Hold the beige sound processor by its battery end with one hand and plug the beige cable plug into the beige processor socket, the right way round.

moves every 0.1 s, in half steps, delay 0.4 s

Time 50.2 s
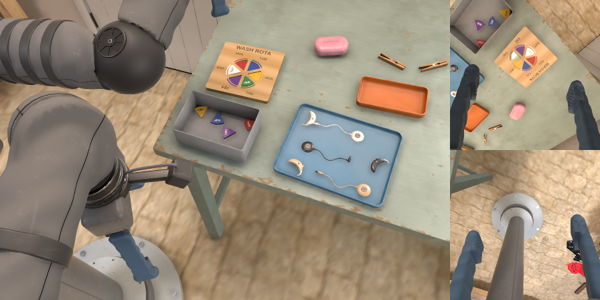C561 R455644300500600500524500403124e436584219 L481643423500600500476500597124e458604347

hold
Le497482496
Le490452488
Le483424485
Le478408485
Le474404489
Le469400496
Le465398503
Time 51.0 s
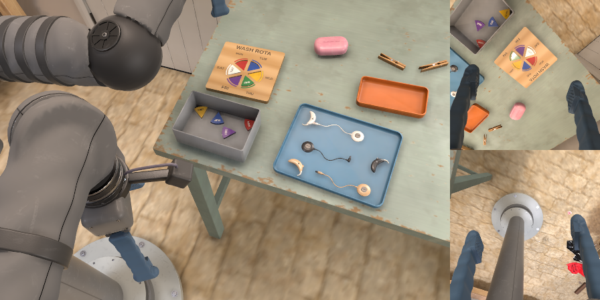C561 R455644300500600500524500403124e436584219 L481643423500600500476500597124e457598345

Le461398512
Le459400520
Le455402529
Le451404536
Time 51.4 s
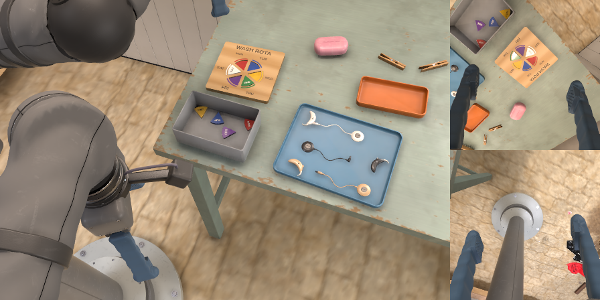C561 R455644300500600500524500403124e436584219 L481643423500600500476500597124e452580345

L501500498500500500460e450410542
L511514483500506500460e465444525
L522530464500514500460e485482499
L538552441500522500460e504516473
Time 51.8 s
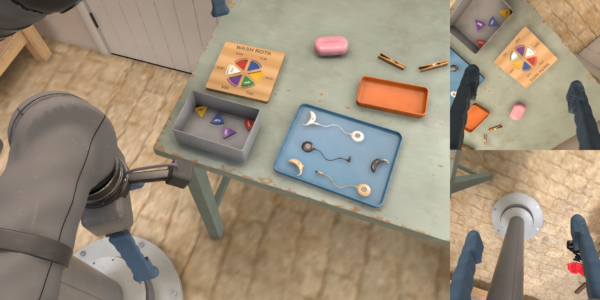C561 R455644300500600500524500403124e436584219 L481643423500600500476500597124e444563349

L547564427500528500460e512532461
L551572420500532500460e514538458
L552574417501532498460e514540458
L553576415501532498460e515542461
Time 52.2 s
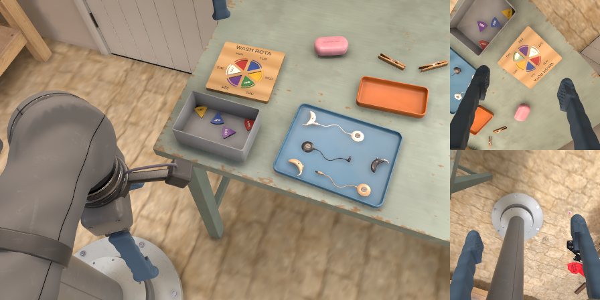C561 R455644300500600500524500403124e436584219 L484648418500600500482500598084e441557351

L555576416501532498481
L555574416500532500500
L552574417498532499500
L552574417498532499500
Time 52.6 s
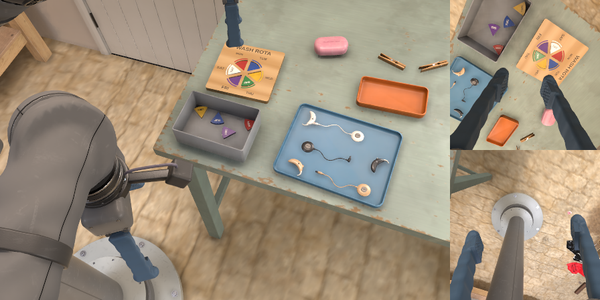C561 R455644300500600500524500403124e436584219 L493661404500600500501500600033e443564344

L552576417499532497500e513548478
L553576415499532497500
L553576415499532497500
L552574417500532500500
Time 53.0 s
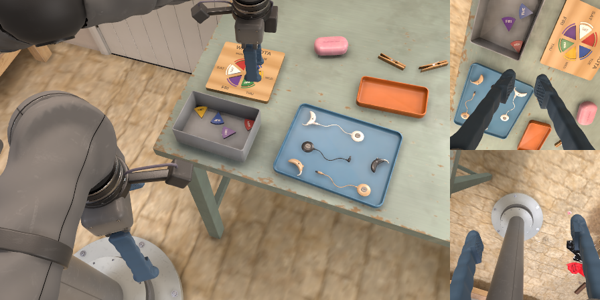C561 R455644300500600500524500403124e436584219 L502674389499600500521500598028e446573338

L554574417500532500500
L546564429499528497500
L538552441499522497500
L522532464499514497500
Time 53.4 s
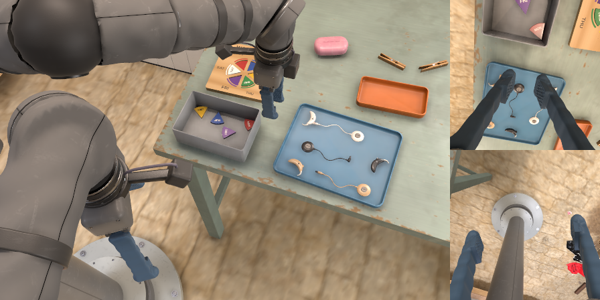C561 R455644300500600500524500403124e436584219 L511687374499600500539500592028e449583334

L512516481
hold
hold
hold
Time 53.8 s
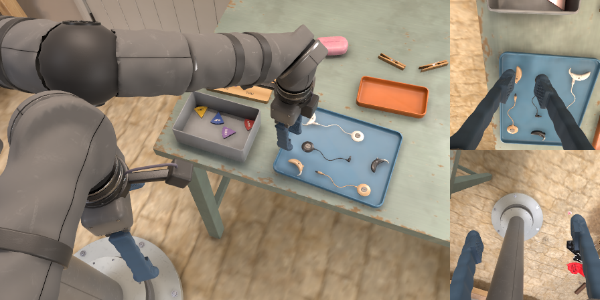C561 R455644300500600500524500403124e436584219 L518697363499600500552500585028e451592333

L500514500500500500494
L502530496
L503550495500498500500
L505558494
L504556493
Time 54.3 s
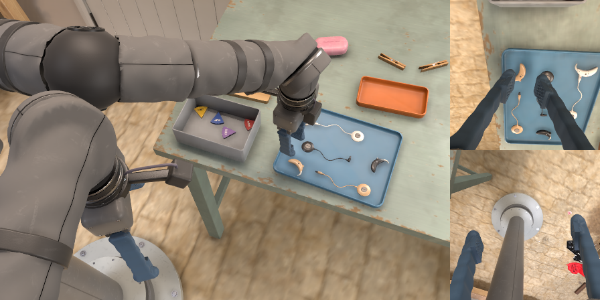C561 R455644300500600500524500403124e436584219 L518697363500600500553500585028e451593333

L503546495
L502528496
hold
hold
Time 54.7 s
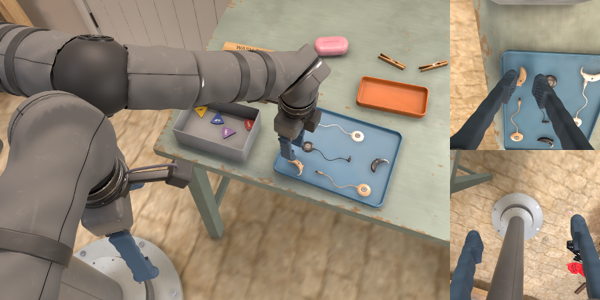C561 R455644300500600500524500403124e436584219 L519705362500600500552500585022e452600333

hold
L502508501500498500495
L503516499
L502522501
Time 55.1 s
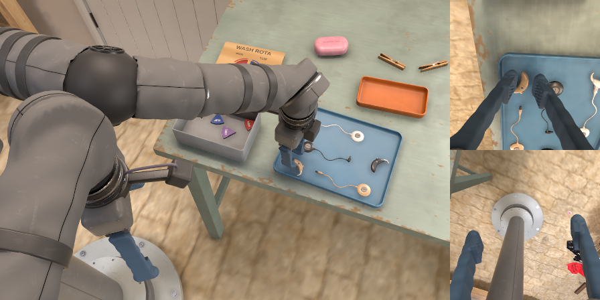C561 R455644300500600500524500403124e436584219 L519710361500600500552500585022e453602333

L502522501
L500518500
L500514500
L500510500
L500508500
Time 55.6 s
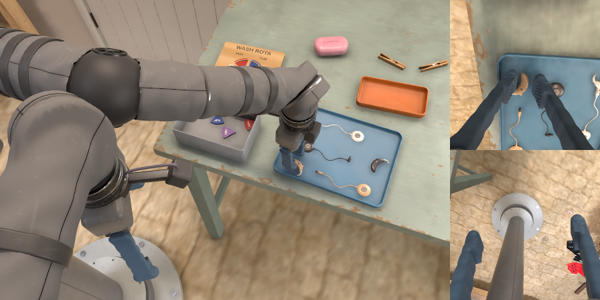C561 R456644300500600500524500403124e436584219 L519713361500600500551500586017e453605334

hold
L500508500500500500491
L500508500500500500491
L500508500500500500491
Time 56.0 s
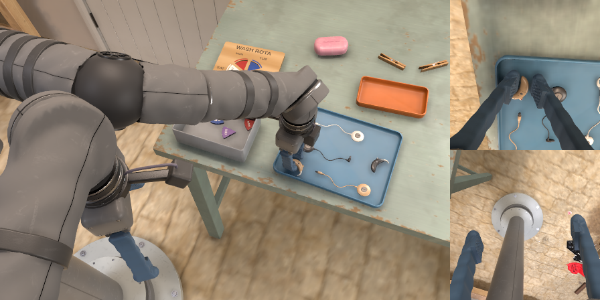C561 R455644300500600500524500403124e436584219 L519715361500600500551500586017e454606334

hold
L500508500500500500495
hold
L500506500
hold
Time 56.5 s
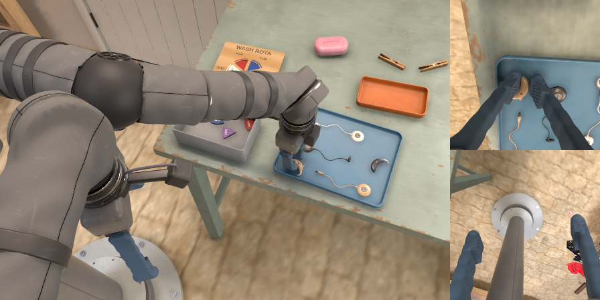C561 R455644300500600500524500403124e436584219 L519715361500600500551500586012e454606334

hold
hold
hold
hold
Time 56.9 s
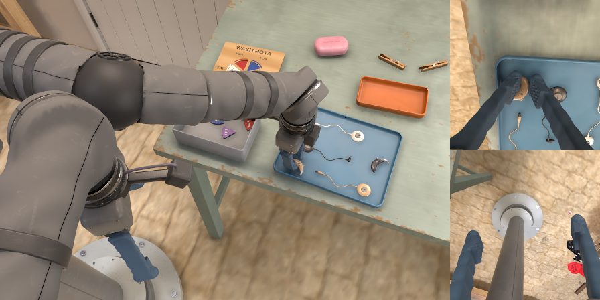C561 R455644300500600500524500403124e436584219 L519715361500600500551500586012e454606334

hold
L500502500
L500498500
L500492500
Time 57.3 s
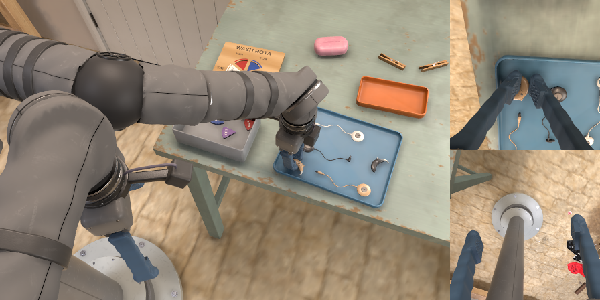C561 R455644300500600500524500403124e436584219 L519715361500600500551500586012e454606334

L500488500
L500482500
L500480500500502500500
L500482500500512500500e500480504
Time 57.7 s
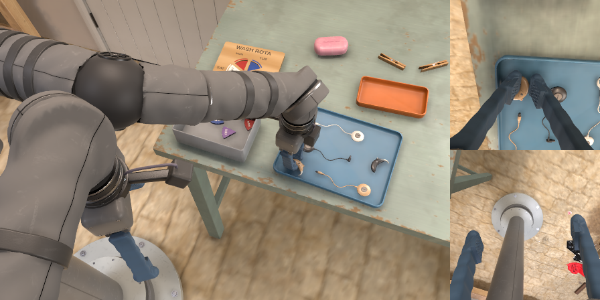C561 R456644300500600500524500403124e436584219 L519715361500600500551500586012e454606334

L501486498500524500500
L501492498500538500500
L503494499500548500500
L503496499500552500500
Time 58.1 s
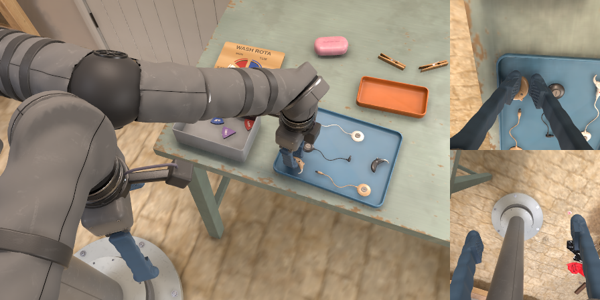C561 R455644300500600500524500403124e436584219 L519711361500600500553500585012e453603333

L501498498500554500500
L502498496500554500500
L501498498500554500500e504486515
L503498499500554500500e505490513
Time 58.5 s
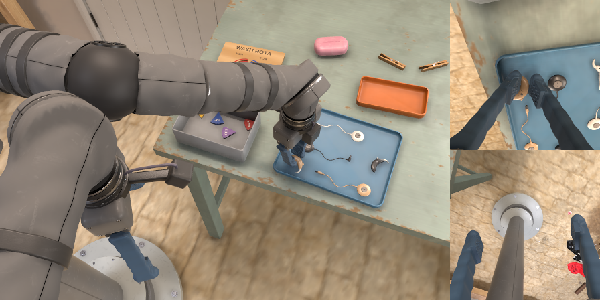C561 R455644300500600500524500403124e436584219 L520710361500600500573500568012e454601335

L503500499500554500500e502498505
L502500496500554500500e500502500
L502502496500554500500
L501502498500554500500e501502498
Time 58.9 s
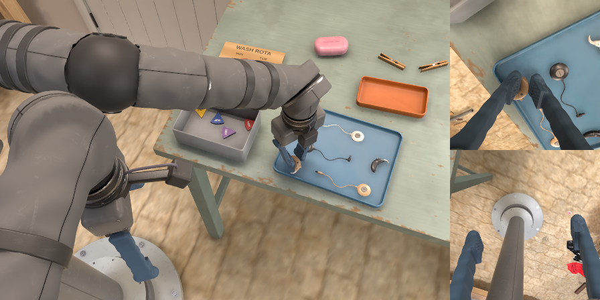C561 R455644300500600500524500403124e436584219 L520710360500600500591500541012e454599337

L501502498500554500500e501504498
L501504498500554500500
L501502498500554500500e500502500
L501502498500554500500e501504498
